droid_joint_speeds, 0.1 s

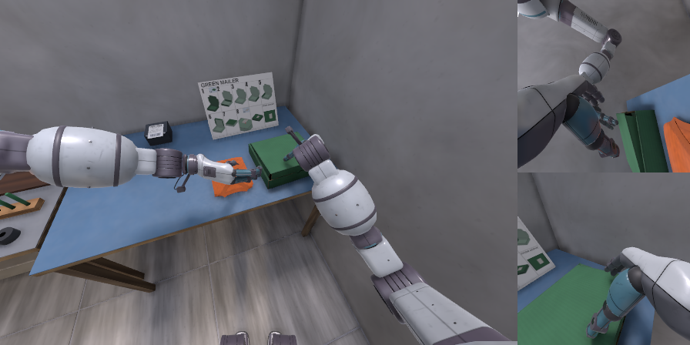R joints 41 23 -26 117 -8 -89 93, 744 -178 936, 49 27 -83, 57 -82 7, 119, tips 21 -14 152, 29 129 154, 6 131 155. L joints 117 56 -129 117 33 24 -26, 606 54 976, 65 -62 -45, 59 78 -22, 103, tips 22 4 153, 30 -118 155, 6 -121 154. Torso joints 494. Base. Head 0 50. Camera 184 0 1456, 64 0 -77, 0 -100 0

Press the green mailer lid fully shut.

[-0.03, 0.00, 0.00, -0.03, -0.02, 0.06, 0.02, 0.00, 0.000, 0.000, 0.000, 0.000, 0.000, 0.000, 0.000, 0.000, 0.000, 0.00, 0.00, 0.00, 0.00, 0.00, 0.00, 0.00, 0.28, 0.001, -0.037, 0.003, 0.000, 0.036, 0.003, 0.000, 0.033, 0.000, 0.000, 0.000, 0.000, 0.00, 0.00, 0.00]
